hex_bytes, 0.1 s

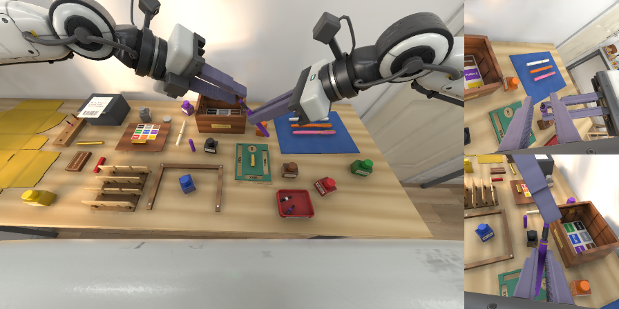R 58 271 299, -64 71 30, 42 0 91, 12. L 9 225 324, 77 57 27, 63 -71 -30, 29. Base. Head 0 56. Camera 453, 0 83 56, 100 0 0

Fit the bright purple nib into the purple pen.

800800800800800800FF981D7FD79F800800800C66800800800800800
